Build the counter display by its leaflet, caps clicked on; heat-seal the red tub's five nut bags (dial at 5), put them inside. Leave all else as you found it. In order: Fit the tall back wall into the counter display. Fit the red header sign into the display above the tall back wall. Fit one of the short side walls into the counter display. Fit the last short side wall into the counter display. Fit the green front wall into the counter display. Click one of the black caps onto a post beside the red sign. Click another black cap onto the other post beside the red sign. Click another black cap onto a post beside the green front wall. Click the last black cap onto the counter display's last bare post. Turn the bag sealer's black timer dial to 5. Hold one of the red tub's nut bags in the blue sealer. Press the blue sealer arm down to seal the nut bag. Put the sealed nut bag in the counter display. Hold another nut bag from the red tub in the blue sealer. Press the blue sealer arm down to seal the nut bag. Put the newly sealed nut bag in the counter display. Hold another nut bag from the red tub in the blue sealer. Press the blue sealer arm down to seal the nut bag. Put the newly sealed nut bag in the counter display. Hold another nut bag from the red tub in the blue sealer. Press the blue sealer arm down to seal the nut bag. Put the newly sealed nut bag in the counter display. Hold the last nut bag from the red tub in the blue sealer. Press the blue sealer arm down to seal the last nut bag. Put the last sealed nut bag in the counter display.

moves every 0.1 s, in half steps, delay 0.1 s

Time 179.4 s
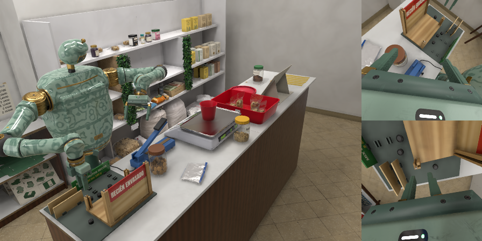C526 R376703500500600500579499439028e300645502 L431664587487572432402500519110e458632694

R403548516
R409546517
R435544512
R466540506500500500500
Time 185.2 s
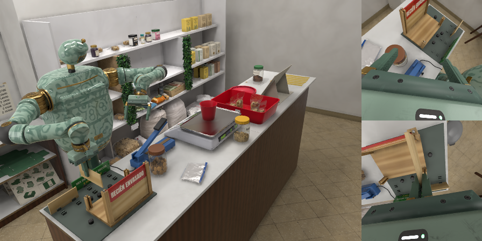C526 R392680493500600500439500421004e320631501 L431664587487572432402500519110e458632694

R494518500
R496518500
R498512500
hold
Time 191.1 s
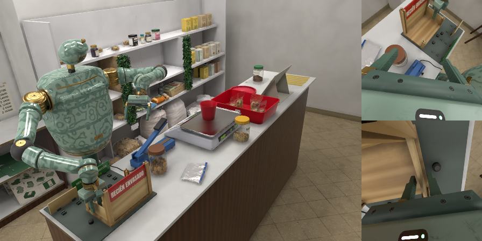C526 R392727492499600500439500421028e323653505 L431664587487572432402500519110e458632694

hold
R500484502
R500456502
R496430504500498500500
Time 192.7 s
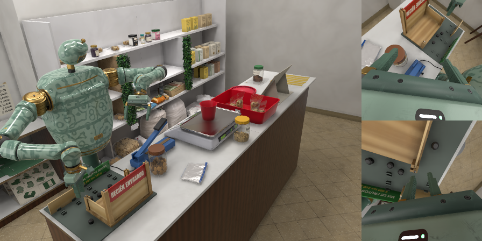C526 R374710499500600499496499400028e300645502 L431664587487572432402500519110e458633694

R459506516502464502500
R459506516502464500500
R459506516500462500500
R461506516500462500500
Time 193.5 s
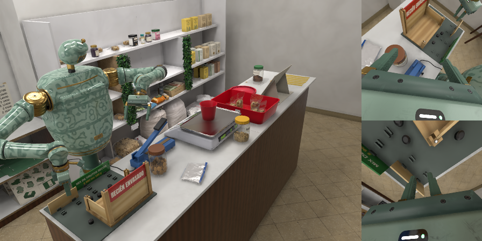C526 R356713506500600499552499415028e284643505 L431664587487572432402500519110e458633694

R459506516502462500500
R461504514500462500500
R463506514500464500500
R469512512500470502500
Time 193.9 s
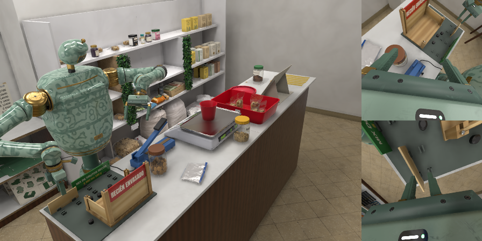C526 R349714509501600499571499430028e277640507 L431664587487572432402500519110e458633694

R479524509500482502500
R490522503500492500500
R496512502
hold
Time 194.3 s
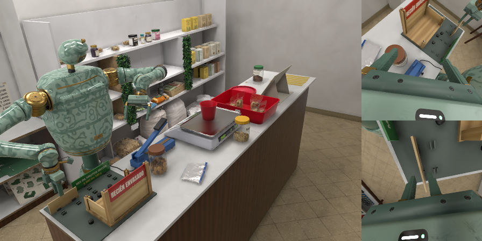C526 R345718510500600500579500439028e275641508 L431664587487572432402500519110e458632694

hold
hold
R500524500
R500550500
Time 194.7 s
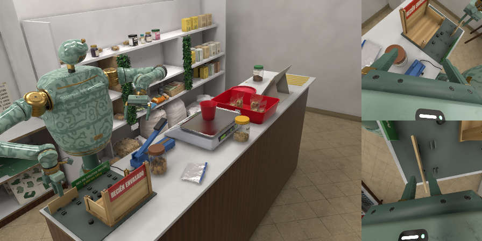C526 R345720510500600500579500439028e276641508 L431664587487572432402500519110e458632694

R498558500
R498548498
R500528500
hold
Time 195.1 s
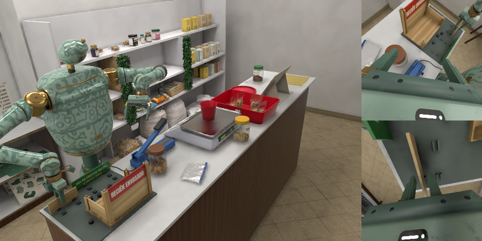C526 R345730510500600500579500439028e278645508 L431664587487572432402500519110e458632694

hold
R500498500500500500472
hold
R500500500
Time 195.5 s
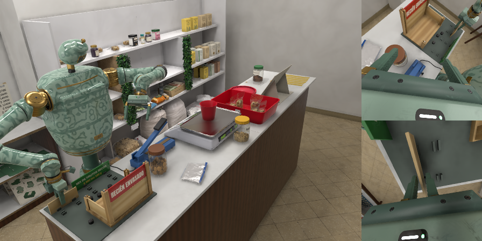C526 R345730510500600500579500439004e278645508 L431664587487572432402500519110e458632694

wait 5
R500502500
hold
hold
R500476500
R500448500500502500500
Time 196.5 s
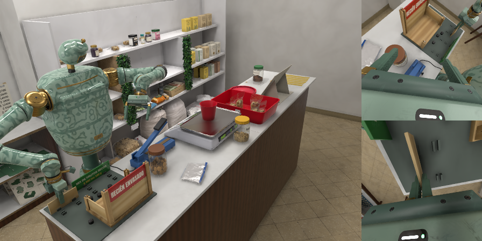C526 R345728510500600500579500439004e278645508 L431664587487572432402500519110e458633694

R500424502500508500500
R500410504500514500500
R504398506500518500500
R512398509502522500500
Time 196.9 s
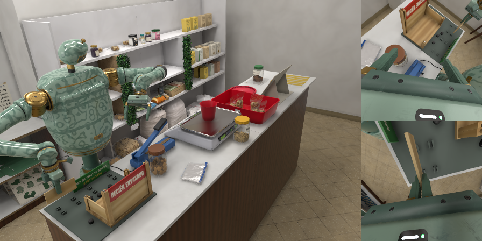C526 R345710510501600499573499432004e274638509 L431664587487572432402500519110e458632694

R525416513502528500500
R539440516502534502500
R553458521500538502500e556502475
R561468524500538500500e564504476
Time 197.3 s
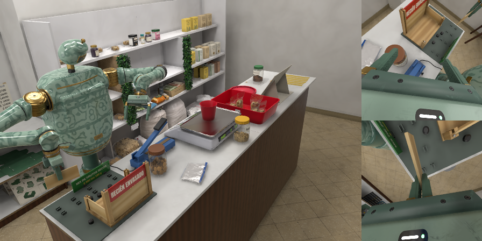C526 R353696514500600500555500417004e281637506 L431664587487572432402500519110e458633694

R563470524500538498500
R563472526502540498500
R565474526500540500500
R565474528500538500500
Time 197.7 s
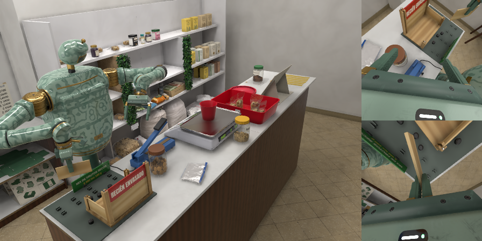C526 R366690519500600500530500404004e296638501 L431664587487572432402500519110e458633693

R565474528500538498500
R565474526500538498500
R563474526502538498500
R563472528502538498500
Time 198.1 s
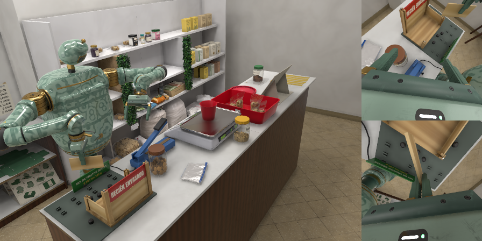C526 R380685524500600500502500400004e311635500 L431664587487572432402500519110e458633693

R565474526500538498500
R565474526500538500500
R565478526500538500500
R567480526500538498500
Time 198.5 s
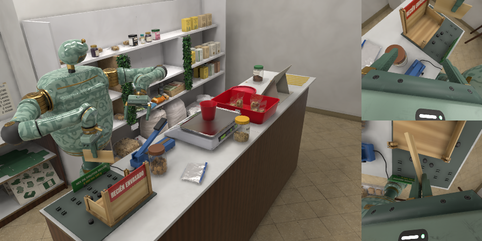C526 R394680530499600500474500403004e327630502 L431664587487572432402500519110e458633693

R579482527500534498500
R592484529500530498500
R602488532500528498500
R604494532500528498500
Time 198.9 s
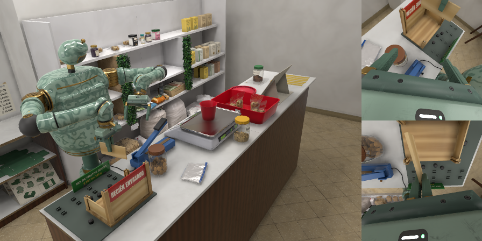C526 R412677536499600500452500412004e345625509 L431664587487572432402500519110e458633693

R595498527500524498500
R579502523500520496500
R549514513498512496500
R522524505
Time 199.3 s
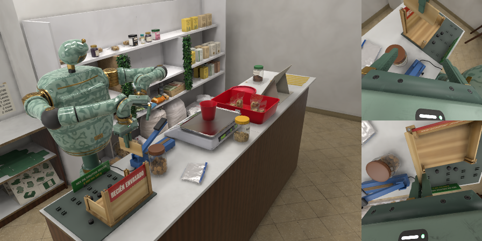C526 R429678541500600500439500421004e359625519 L431664587487572432402500519110e458633693

R504520500500500498500
hold
hold
hold
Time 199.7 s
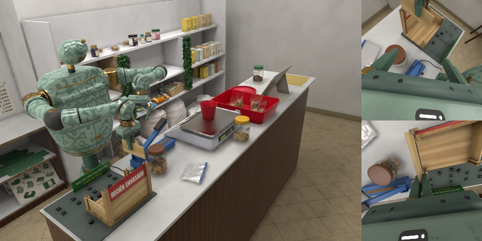C526 R429680541500600500439500421004e360626519 L431664587487572432402500519110e458633694

R496508498502500502500
R494516496
R494516496
R496510500
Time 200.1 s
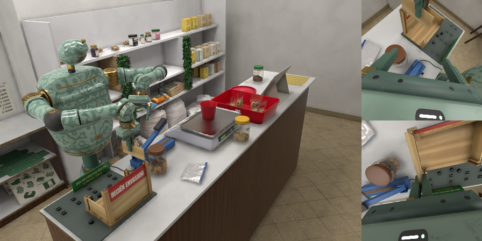C526 R429683540499600501439500421004e359628519 L431664587487572432402500519110e458633694

R498506502
hold
R500500502
R502500502
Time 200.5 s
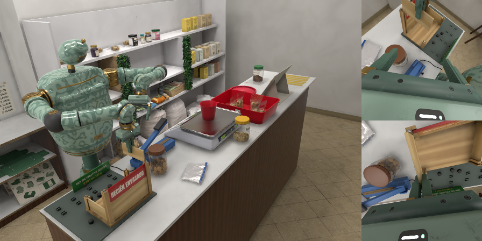C526 R429684541499600501439500421004e359629519 L431664587487572432402500519110e458633694

R502500504
R502500504
R502500504
R502500504
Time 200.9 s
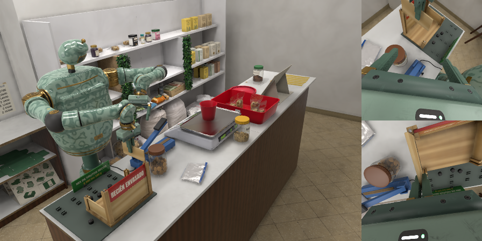C526 R429684541499600500439500421004e360629519 L431664587487572432402500519110e458633694

R502502504
hold
R498504500
R496506496
hold
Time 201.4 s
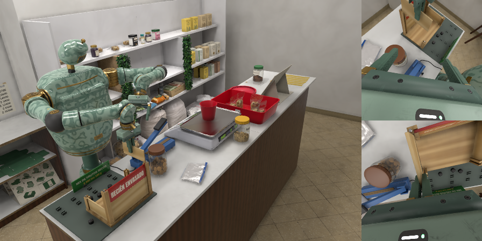C526 R429685541500600500439500421004e360629519 L431664587487572432402500519110e458633694

hold
hold
hold
hold
R500522500
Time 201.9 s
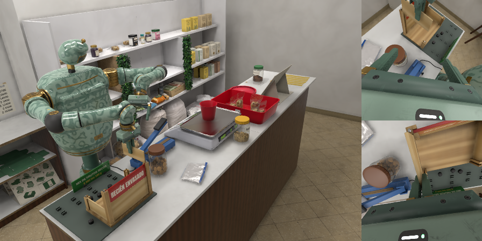C526 R429685541499600501439500421004e359629519 L431664587487572432402500519110e458633694

R500546500
R500566500e500548502
R500570498500500500500
R500568500
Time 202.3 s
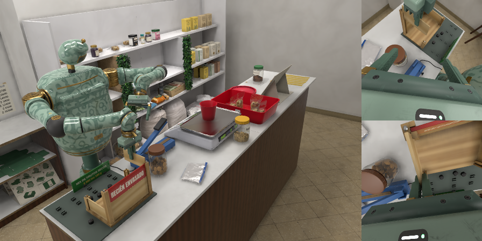C526 R429697540499600501439500421004e360638520 L431664587487572432402500519110e458633694

R500558500
R500546498500498500500
R498536498
R498524498
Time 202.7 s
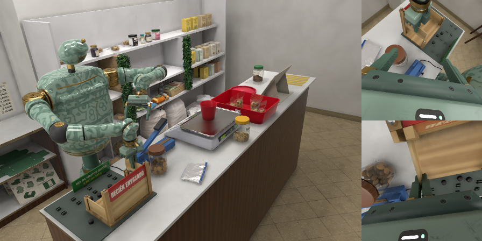C526 R429708540499600501440500420004e360644521 L431664587487572432402500519110e458633694

R500516500
R500508500
hold
R500502500
